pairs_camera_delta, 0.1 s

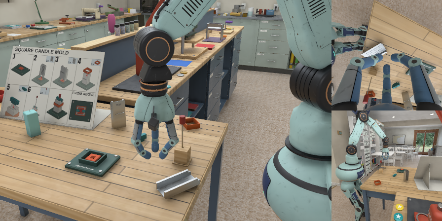R -26 97 714, 0 92 40, -87 -19 45, 23, tips 0 -20 147, 17 10 146, -17 10 146. Base. Camera 507, 0 -92 -39

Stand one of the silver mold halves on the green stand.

position x=+17 y=+2 z=+7 rotation rx=+0.9 ry=-13.8 rz=-4.6 grip=+2 thumb thumb_x=+0 thumb_y=+0 thumb_z=+0 index index_x=+0 index_y=+0 index_z=+0 middle middle_x=+0 middle_y=+0 middle_z=+0 | base forward=+0 left=+0 turn_left=+0.0
